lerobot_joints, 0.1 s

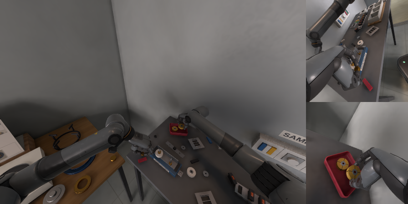R joints 52 33 -49 72 54 -53 8, 723 -104 56, 1 0 -100, 84 54 1, 24, tips 16 18 123, 26 72 125, 6 45 63, -14 42 56. L joints 15 58 -24 137 76 -72 -20, 418 116 122, 0 -1 -100, -22 98 -1, 4, tips 18 -31 107, 25 -58 109, 6 -44 65, -13 -42 58. Torso joints 695. Base. Camera 138 16 620, 83 15 -54, 18 -98 0
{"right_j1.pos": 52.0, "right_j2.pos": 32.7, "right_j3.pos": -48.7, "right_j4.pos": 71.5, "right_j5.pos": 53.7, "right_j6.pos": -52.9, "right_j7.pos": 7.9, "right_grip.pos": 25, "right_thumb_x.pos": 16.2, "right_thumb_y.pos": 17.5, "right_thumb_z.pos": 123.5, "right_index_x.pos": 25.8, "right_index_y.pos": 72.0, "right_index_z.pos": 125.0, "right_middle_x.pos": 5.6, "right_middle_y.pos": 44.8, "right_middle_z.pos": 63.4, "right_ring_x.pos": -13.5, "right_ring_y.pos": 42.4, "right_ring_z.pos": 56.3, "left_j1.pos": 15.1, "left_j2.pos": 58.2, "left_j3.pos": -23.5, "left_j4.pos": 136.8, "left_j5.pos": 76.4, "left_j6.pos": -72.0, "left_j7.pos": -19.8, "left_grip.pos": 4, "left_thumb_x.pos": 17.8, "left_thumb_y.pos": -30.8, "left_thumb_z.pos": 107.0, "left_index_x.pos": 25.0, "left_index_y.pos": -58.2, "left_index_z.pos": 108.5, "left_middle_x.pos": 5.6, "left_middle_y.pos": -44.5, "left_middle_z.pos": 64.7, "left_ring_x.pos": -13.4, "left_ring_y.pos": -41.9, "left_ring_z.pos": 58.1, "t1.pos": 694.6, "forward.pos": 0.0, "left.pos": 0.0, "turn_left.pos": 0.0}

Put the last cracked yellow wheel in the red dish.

{"right_j1.pos": 51.9, "right_j2.pos": 32.7, "right_j3.pos": -48.8, "right_j4.pos": 71.3, "right_j5.pos": 53.7, "right_j6.pos": -52.7, "right_j7.pos": 7.7, "right_grip.pos": 9, "right_thumb_x.pos": 17.5, "right_thumb_y.pos": 28.3, "right_thumb_z.pos": 121.7, "right_index_x.pos": 24.8, "right_index_y.pos": 61.0, "right_index_z.pos": 122.8, "right_middle_x.pos": 5.6, "right_middle_y.pos": 45.0, "right_middle_z.pos": 64.0, "right_ring_x.pos": -13.4, "right_ring_y.pos": 42.4, "right_ring_z.pos": 56.2, "left_j1.pos": 15.1, "left_j2.pos": 58.1, "left_j3.pos": -23.6, "left_j4.pos": 136.8, "left_j5.pos": 76.4, "left_j6.pos": -72.0, "left_j7.pos": -19.8, "left_grip.pos": 0, "left_thumb_x.pos": 18.2, "left_thumb_y.pos": -33.4, "left_thumb_z.pos": 105.9, "left_index_x.pos": 25.0, "left_index_y.pos": -55.0, "left_index_z.pos": 107.2, "left_middle_x.pos": 5.6, "left_middle_y.pos": -44.0, "left_middle_z.pos": 65.4, "left_ring_x.pos": -13.3, "left_ring_y.pos": -42.0, "left_ring_z.pos": 58.0, "t1.pos": 694.5, "forward.pos": 0.0, "left.pos": 0.0, "turn_left.pos": 0.0}
